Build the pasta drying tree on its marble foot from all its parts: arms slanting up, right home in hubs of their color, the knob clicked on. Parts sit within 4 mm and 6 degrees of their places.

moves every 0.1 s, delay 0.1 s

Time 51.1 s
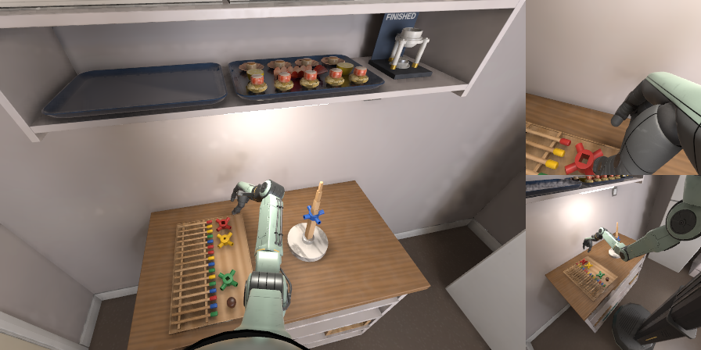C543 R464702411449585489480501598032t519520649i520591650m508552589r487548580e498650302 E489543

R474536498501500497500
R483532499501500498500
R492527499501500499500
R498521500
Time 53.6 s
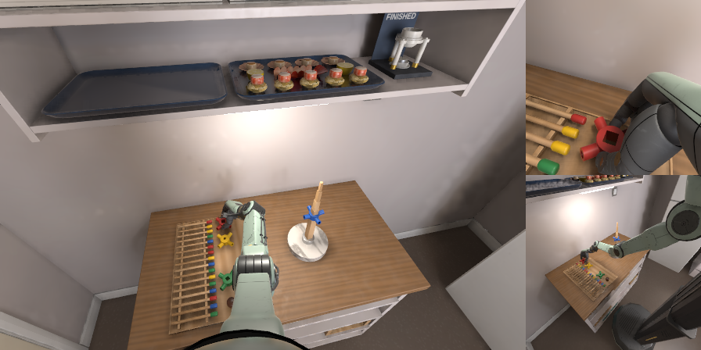C543 R453727410453587490479500598021t519527648i520582650m508553583r487548574e494644309 E489543

R510471500499503500500
R519467500498505501500m500500496r500501497
R529462501497507501500
R536460500496510501500m500501497r500501497
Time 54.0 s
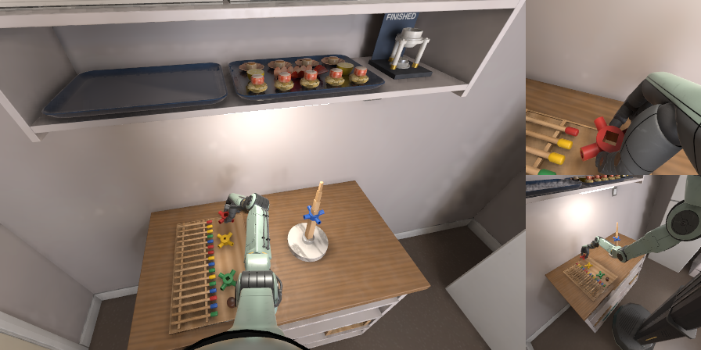C543 R462711410452587492487502599021t519527648i520582650m508553578r487550570e497651300 E489543

R539457498497512501500
R541455495497513500500
R542453493497514499500m500501499r500501499
R541452492498514499500
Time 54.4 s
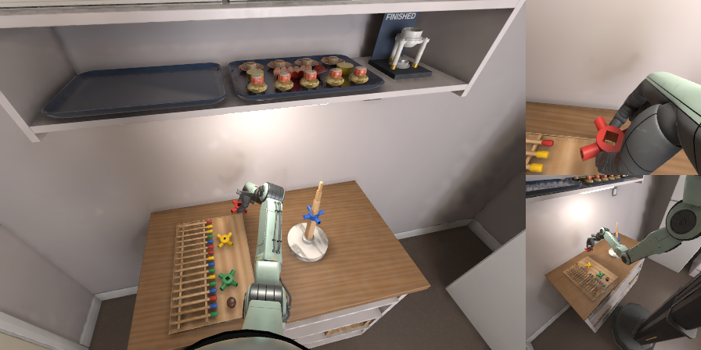C543 R477694409450587498505506600021t519527648i520582650m508554576r486551568e501655296 E489543

R540453490499515499500
R540453489499516499500
R540453488499517499500
R541453486499517498500
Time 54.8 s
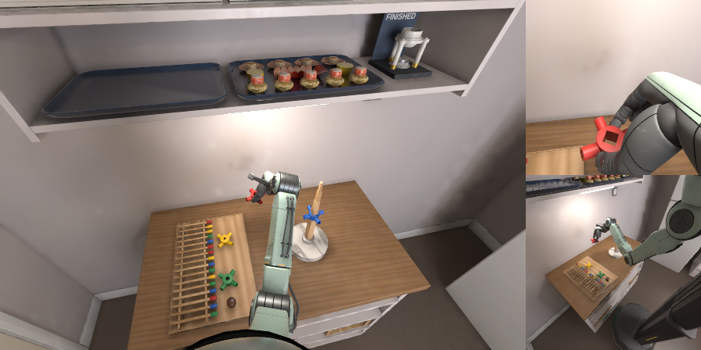C543 R498670404453588511533506594022t519527648i520582650m508554576r486551568e506657291 E489543

R540453484500517498500
R539452482502517499500
R537453479503517500500
R536454478503517499500
